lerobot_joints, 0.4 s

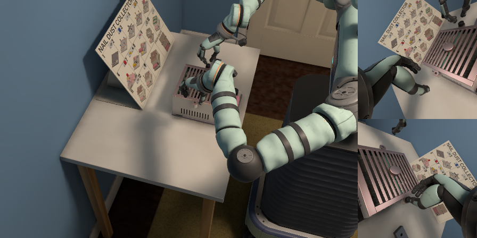R joints 74 56 -68 115 71 -75 78, 508 -96 148, 0 0 -100, 91 42 0, 9, tips 13 30 103, 20 51 105, 5 52 105. L joints 67 57 -56 117 75 -84 76, 511 120 170, 0 0 -100, -92 39 -1, 45, tips 13 -11 105, 20 -68 106, 6 -68 105. Torso joints 221. Base. Camera 324 983 1166, 16 -60 -78, -96 -27 1
{"right_j1.pos": 73.7, "right_j2.pos": 56.1, "right_j3.pos": -67.8, "right_j4.pos": 115.2, "right_j5.pos": 70.7, "right_j6.pos": -75.3, "right_j7.pos": 78.1, "right_grip.pos": 11, "right_thumb_x.pos": 13.1, "right_thumb_y.pos": 30.1, "right_thumb_z.pos": 103.3, "right_index_x.pos": 20.0, "right_index_y.pos": 51.4, "right_index_z.pos": 105.1, "right_middle_x.pos": 5.3, "right_middle_y.pos": 52.0, "right_middle_z.pos": 104.6, "left_j1.pos": 66.7, "left_j2.pos": 57.2, "left_j3.pos": -55.6, "left_j4.pos": 117.0, "left_j5.pos": 75.0, "left_j6.pos": -83.8, "left_j7.pos": 75.6, "left_grip.pos": 55, "left_thumb_x.pos": 12.9, "left_thumb_y.pos": -10.7, "left_thumb_z.pos": 104.6, "left_index_x.pos": 19.6, "left_index_y.pos": -67.9, "left_index_z.pos": 105.7, "left_middle_x.pos": 5.9, "left_middle_y.pos": -67.9, "left_middle_z.pos": 105.5, "t1.pos": 221.5, "forward.pos": 0.0, "left.pos": 0.0, "turn_left.pos": 0.0}

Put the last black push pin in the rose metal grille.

{"right_j1.pos": 73.7, "right_j2.pos": 56.1, "right_j3.pos": -67.9, "right_j4.pos": 115.2, "right_j5.pos": 70.7, "right_j6.pos": -75.3, "right_j7.pos": 78.1, "right_grip.pos": 35, "right_thumb_x.pos": 13.2, "right_thumb_y.pos": 18.8, "right_thumb_z.pos": 104.4, "right_index_x.pos": 20.3, "right_index_y.pos": 58.7, "right_index_z.pos": 105.4, "right_middle_x.pos": 5.3, "right_middle_y.pos": 59.8, "right_middle_z.pos": 105.7, "left_j1.pos": 66.6, "left_j2.pos": 57.1, "left_j3.pos": -55.6, "left_j4.pos": 117.0, "left_j5.pos": 75.0, "left_j6.pos": -83.7, "left_j7.pos": 75.6, "left_grip.pos": 56, "left_thumb_x.pos": 12.9, "left_thumb_y.pos": -10.1, "left_thumb_z.pos": 104.6, "left_index_x.pos": 19.6, "left_index_y.pos": -67.9, "left_index_z.pos": 105.7, "left_middle_x.pos": 5.8, "left_middle_y.pos": -67.9, "left_middle_z.pos": 105.4, "t1.pos": 221.5, "forward.pos": 0.1, "left.pos": 0.0, "turn_left.pos": 0.0}
